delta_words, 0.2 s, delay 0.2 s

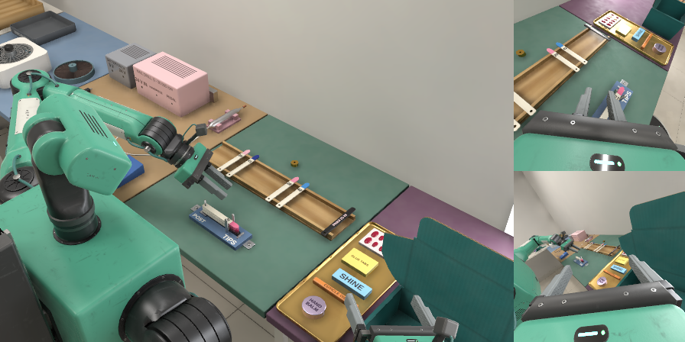R 189 788 610, -15 14 98, 97 22 12, 110. L -110 938 1084, 73 65 -21, -27 -2 -96, 30. Base. Camera 1030, -2 63 78, 100 3 0

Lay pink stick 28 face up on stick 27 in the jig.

R right 0 L right 47 up 1 away 22 ccw 27 B500500500
